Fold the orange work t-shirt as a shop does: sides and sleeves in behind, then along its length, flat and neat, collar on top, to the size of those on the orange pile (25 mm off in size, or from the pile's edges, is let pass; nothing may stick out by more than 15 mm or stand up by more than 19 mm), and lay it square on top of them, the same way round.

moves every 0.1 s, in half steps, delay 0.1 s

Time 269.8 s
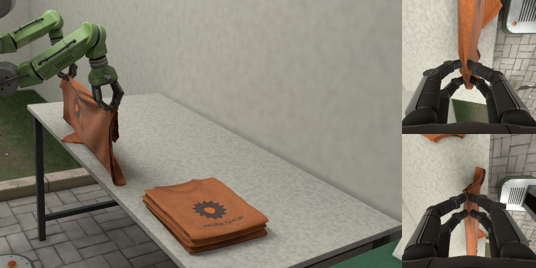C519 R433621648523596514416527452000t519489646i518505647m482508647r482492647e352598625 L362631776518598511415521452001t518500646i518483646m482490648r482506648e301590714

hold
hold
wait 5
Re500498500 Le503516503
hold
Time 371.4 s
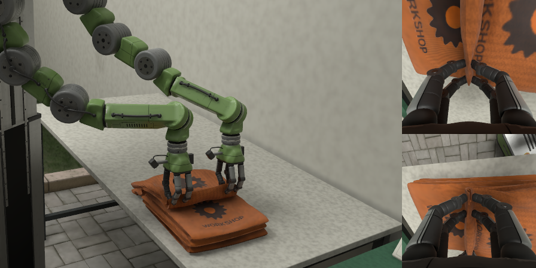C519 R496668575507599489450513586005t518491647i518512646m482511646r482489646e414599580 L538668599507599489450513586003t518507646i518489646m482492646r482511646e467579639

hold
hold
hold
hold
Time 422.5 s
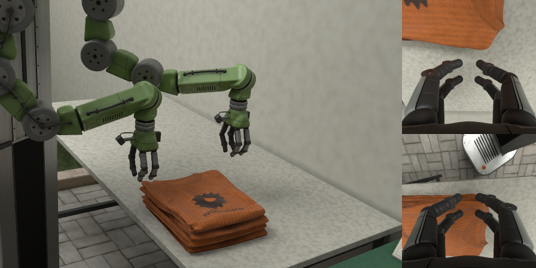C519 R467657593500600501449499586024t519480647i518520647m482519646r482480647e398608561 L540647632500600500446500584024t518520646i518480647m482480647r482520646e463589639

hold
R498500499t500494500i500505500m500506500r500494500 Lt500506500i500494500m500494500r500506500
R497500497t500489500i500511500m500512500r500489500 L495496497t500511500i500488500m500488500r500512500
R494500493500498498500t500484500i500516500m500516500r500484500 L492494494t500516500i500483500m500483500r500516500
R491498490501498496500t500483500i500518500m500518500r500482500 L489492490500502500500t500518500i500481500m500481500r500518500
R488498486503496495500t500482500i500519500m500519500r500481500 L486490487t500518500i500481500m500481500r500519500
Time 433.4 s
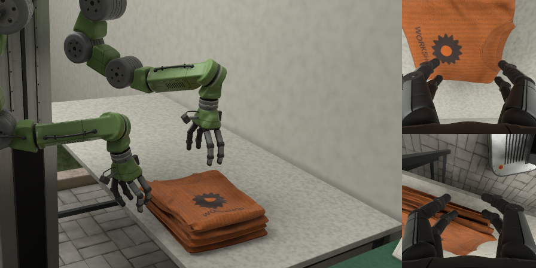C519 R463670573523597509424512564050t519462647i518527646m482530647r482473647e373612552 L514639601499600501449499586109t518562647i518437647m482437647r482562647e446587634

R496474516500514510500t500512500i500497500m500495500r500503500 L511498512e508508500
R497476519500514510500t500502499i500495499m500495499r500505499 L512500514
R502474524501514512500t500509497i500482495m500482495r500518495 L516498517
R508474531499516513500t500504500i500499500m500499500r500501500 L517500520
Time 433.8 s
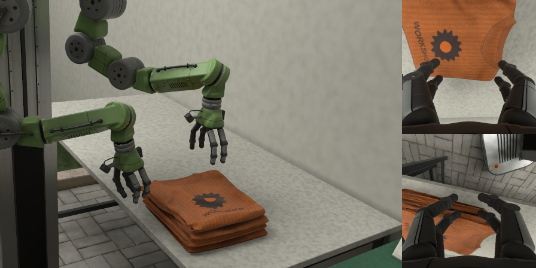C519 R463665576517598507430507571035t519472646i518523646m482523646r482477646e379611553 L517639603499600501449499586109t518562647i518437647m482437647r482562647e448588634

R514476534499516513500t500509498i500492497m500491497r500509497 L521498519
R517480537499516513500t500498502i500508503m500508503r500492503 L522498521
R517484537498514511500t500499501i500506502m500506502r500494502 L522500521
R517488537498512509500m500507502 L522498521
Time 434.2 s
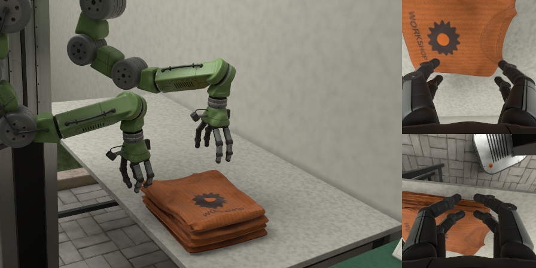C519 R466660584509599505438502579024t519478646i518518645m482518645r482483645e389610557 L522639608499600501449499586109t518562647i518437647m482437647r482562647e451587634

R517496535498510509500 L522498523
R521500534498510509500 L522498523
R523502534498508507500 L524498523
R525504533497506505500 L526498522
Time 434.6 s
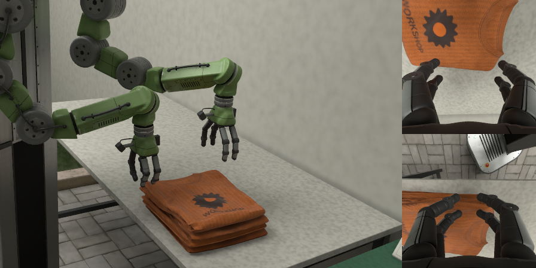C519 R470659591503600502445500583030t519477647i518523647m482523647r482477647e399609561 L527639613499600501449499586109t518562647i518437647m482437647r482562647e455587635

R522506532497504505500 L527500524
R521508528499504504500 L525500525
R518512522 L522500523
R514514517500502500500 L519498520500500498500
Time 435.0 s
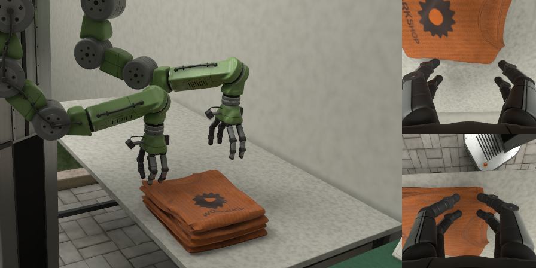C519 R475661597499600500447499585030t519477647i518523647m482523647r482477647e406607565 L533640618499600501449499586109t518562647i518437647m482437647r482562647e460586635

R509518512 L516498517
R506522507 L514498515
R503522503 L512498514
R500520500 L509500510
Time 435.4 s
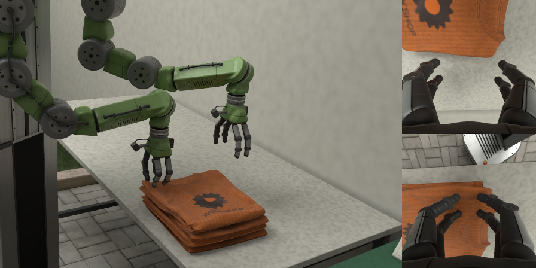C519 R478665600499600500448499585030t519477647i518523647m482523647r482477647e408607566 L537640621500600500449500586109t518562647i518437647m482437647r482562647e462586636

R500516500 L508498506
R498514499 L505498505
R498512499 L503498503
R496510499 L501498504
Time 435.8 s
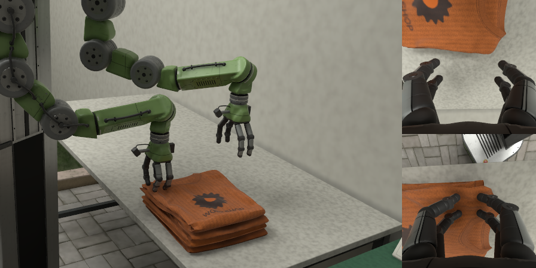C519 R478669600499600500448499585030t519477647i518523647m482523647r482477647e409608567 L539640623500600500449500586109t518562647i518437647m482437647r482562647e464586636

R496506499 L500498502
R498504499
hold
hold
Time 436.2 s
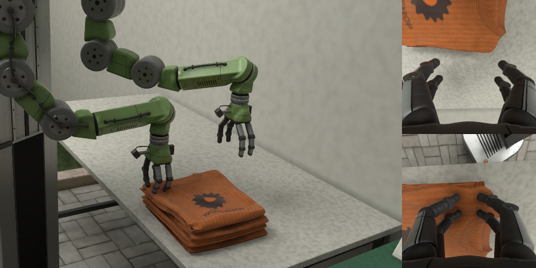C519 R478670600500600500448500585030t519477647i518523647m482523646r482477647e409608567 L540640624500600500449500586109t518562647i518437647m482437647r482562647e464586637

R498502500500502500500
R500502500t499501500
R502500501500504500500i500501500r500499500
R502500501500506500500
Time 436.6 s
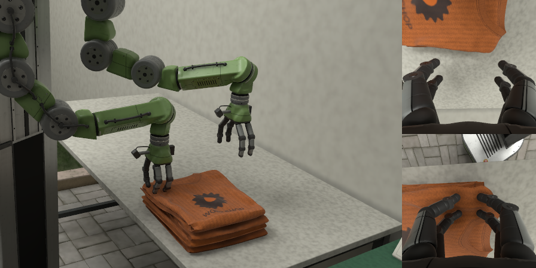C519 R478670600499600500449500586029t518477647i518523647m482523646r482478647e409608567 L540640624500600500449500586109t518562647i518437647m482437647r482562647e464586637

R503500503500506500500
R503502503502504500500
R505500503502504500500
R504500501500506498500t501499500
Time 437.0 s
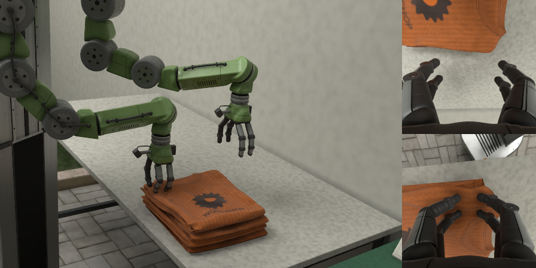C519 R479670601499600501452499588029t518478646i518523646m482523646r482477646e410608567 L540640624500600500449500586109t518562647i518437647m482437647r482562647e464586637

R502500501
R502500501500504500500
hold
hold
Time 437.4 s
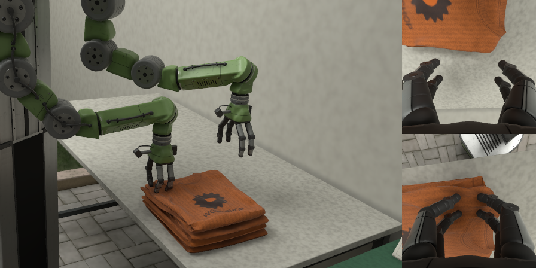C519 R480670601499600500455499589030t519477646i518523646m482523646r482477646e411608568 L540640624500600500449500586109t518562647i518437647m482437647r482562647e464586637

hold
Ri500502501
hold
Rt499500501
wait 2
Rr500498500
hold
Rt500499500i500501500r500498501
hold
Rr500499501
R500502500
Rt500499499
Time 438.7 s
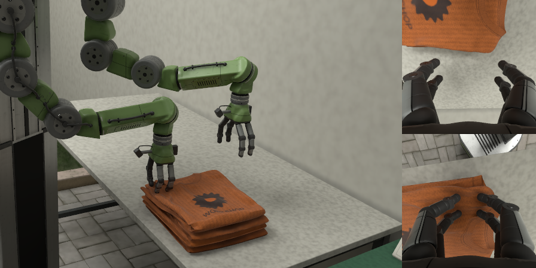C519 R480670601499600500455499589030t518477647i518523646m482523646r482477647e411608568 L540640624500600500449500586109t518562647i518437647m482437647r482562647e464586637

R500502500
R500502500500502498500
R502502501
R502502501500502500500
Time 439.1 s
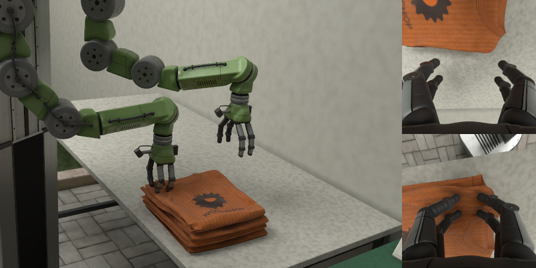C519 R481670602500600500456500590031t518476646i518523646m482523646r482477647e411607568 L540640624500600500449500586109t518562647i518437647m482437647r482562647e464586637

R502502501t500502500i500496499m500496499r500505499
R502502501t500506499i500490497m500490497r500511497
R502502501500502500500t500509497i500485495m500485495r500516495
R502502501t500508498i500488497m500488497r500512496
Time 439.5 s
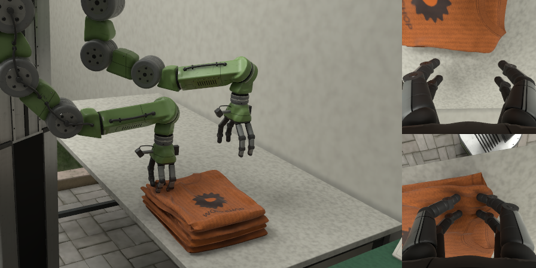C519 R482671602500600500457500590023t518479646i518518645m482518645r482482645e412607569 L540640624500600500449500586109t518562647i518437647m482437647r482562647e464586637

R500500502t500504499i500495499m500495499r500505499
Rt500501501i500501501m500501501r500499501
Rt500499501i500503502m500503502r500497502
Rt500499501i500503502m500503502r500497502
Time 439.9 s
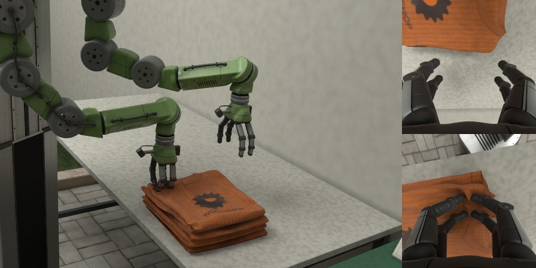C519 R482671602499600500457500590013t518483645i518512644m482513645r482488644e413607569 L540640624500600500449500586109t518562647i518437647m482437647r482562647e464586637

Rt500499501i500503502m500503502r500497502
Ri500503502
Rt500499501m500502501r500497501
hold
Rr500498501
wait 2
R500498498
R500496498t500498501i500503501m500502501r500497501
R498494499t500495501i500507501m500507501r500492501
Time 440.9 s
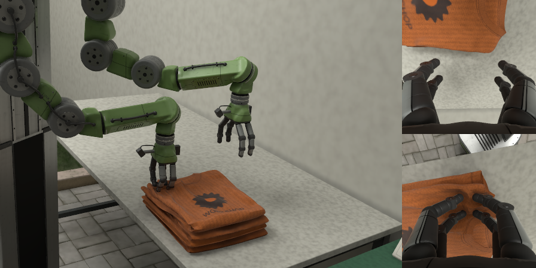C519 R482670602499600500457500590016t518483646i518514646m482515646r482486646e413607569 L540640624500600500449500586109t518562647i518437647m482437647r482562647e464586637

R498494499t500492501i500511501m500510501r500489501
Rt500492500i500510501m500510500r500489501
R498496499i500507500
hold
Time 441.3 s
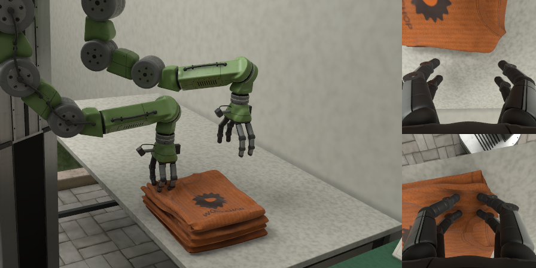C519 R482669602499600500457500590034t518475647i518524647m482525647r482476647e413607569 L540640624500600500449500586109t518562647i518437647m482437647r482562647e464586637

hold
Rr500499500
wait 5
R498496500
R498494500
R498494499
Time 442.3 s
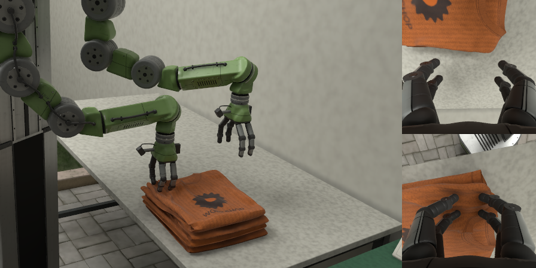C519 R482669602499600500457500590036t518474647i518526646m482526646r482474647e413607569 L540640624500600500449500586109t518562647i518437647m482437647r482562647e464586637

R495496497
hold
R493498498502498500500
R493498496502496500500
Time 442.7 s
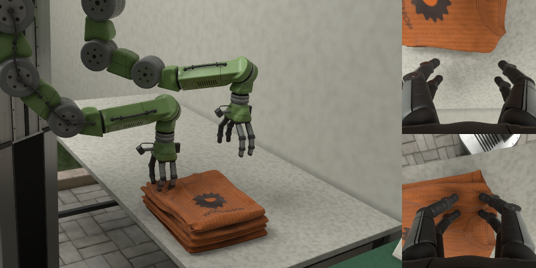C519 R482668602499600501457499590036t518474647i518526646m482526646r482474647e412607568 L540640624500600500449500586109t518562647i518437647m482437647r482562647e464586637

R490498494500494498500
R490498494500494498500
R491498496500494500500
R491498496500494500500
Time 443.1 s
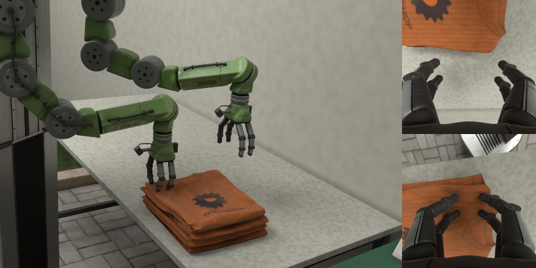C519 R480668601500600501453499588036t518474647i518526646m482526646r482474647e411607568 L540640624500600500449500586109t518562647i518437647m482437647r482562647e464586637

R491498496500496500500
R491498496500496500500
R493498496
R495498497500498500500
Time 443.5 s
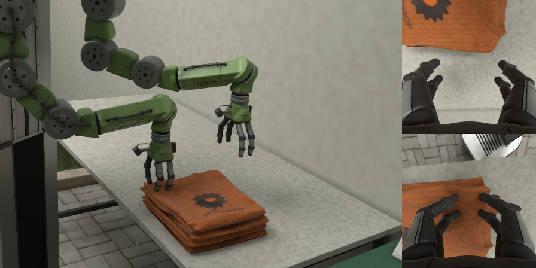C519 R479668601500600501451499587036t518474647i518526646m482526646r482474647e409608567 L540640624500600500449500586109t518562647i518437647m482437647r482562647e464586637

R495498497
hold
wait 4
R498496500t500496500i500505500m500505500r500495500
R498492500t500490500i500510500m500510500r500489500
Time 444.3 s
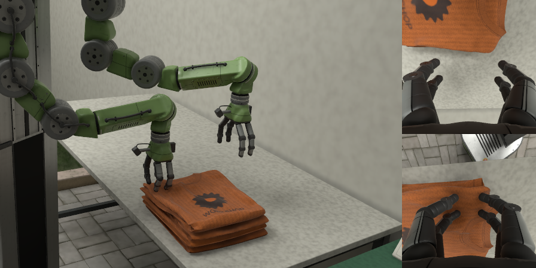C519 R479668600500600501450499587037t518474647i518526646m482526646r482474647e409608567 L540640624500600500449500586109t518562647i518437647m482437647r482562647e464586637

R498486499500498500500t500485500i500515500m500515500r500484500
R498480499t500482500i500518500m500518500r500482500
R498474499t500482500i500519500m500519500r500481500
R498470499
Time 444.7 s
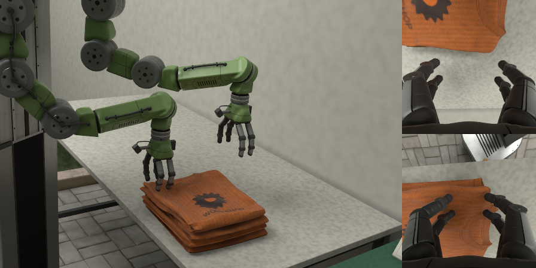C519 R479665600500600501450499586070t518456647i518542647m482542647r482457647e409607567 L540640624500600500449500586109t518562647i518437647m482437647r482562647e464586637

R501464498
R505458497
R515456494
R521458493
